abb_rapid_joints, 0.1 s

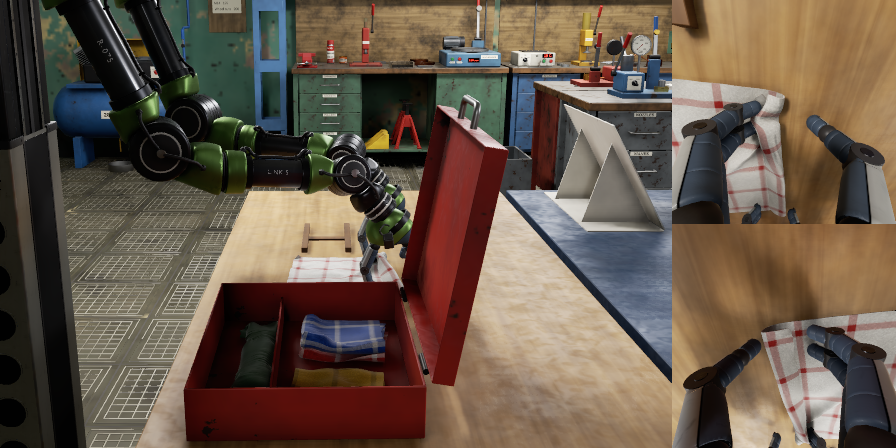R joints -16 17 68 -17 -42 -156, 634 -89 24, 8 0 -100, -100 0 -8, 51, tips 0 -34 146, 12 33 147, -12 33 147. L joints -12 15 70 -12 -42 -163, 634 122 23, 8 0 -100, 100 -1 8, 50, tips 0 34 145, 12 -33 147, -12 -33 147. Torso joints 766. Base. Camera 527 -1522 545, 0 96 -27, 100 0 0
T_ROB_R: MoveAbsJ [-15.9,16.5,68.5,-16.8,-42.4,-155.9], vmax, fine, tool0;
T_ROB_R: g_MoveTo 50.6;
T_ROB_R: Set_thumb [0.0,-34.4,145.6];
T_ROB_R: Set_index [11.5,33.0,146.8];
T_ROB_R: Set_middle [-11.5,33.4,146.6];
T_ROB_L: MoveAbsJ [-11.9,15.1,70.3,-12.0,-41.7,-162.7], vmax, fine, tool0;
T_ROB_L: g_MoveTo 49.9;
T_ROB_L: Set_thumb [0.0,34.0,145.4];
T_ROB_L: Set_index [11.5,-32.8,146.7];
T_ROB_L: Set_middle [-11.5,-33.1,146.7];
Set_torso [765.9];
Set_base [0.0,0.0,0.0];

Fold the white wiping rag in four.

T_ROB_R: MoveAbsJ [-15.9,16.7,68.1,-16.8,-42.3,-155.9], vmax, fine, tool0;
T_ROB_R: Set_thumb [0.0,-34.0,145.8];
T_ROB_R: Set_index [11.5,32.9,146.8];
T_ROB_R: Set_middle [-11.5,33.7,146.4];
T_ROB_L: MoveAbsJ [-11.8,15.3,70.1,-12.0,-41.5,-162.7], vmax, fine, tool0;
T_ROB_L: g_MoveTo 50.4;
T_ROB_L: Set_thumb [0.0,34.1,145.3];
T_ROB_L: Set_index [11.5,-33.3,146.8];
T_ROB_L: Set_middle [-11.5,-33.4,146.7];
Set_base [0.0,0.1,0.0];
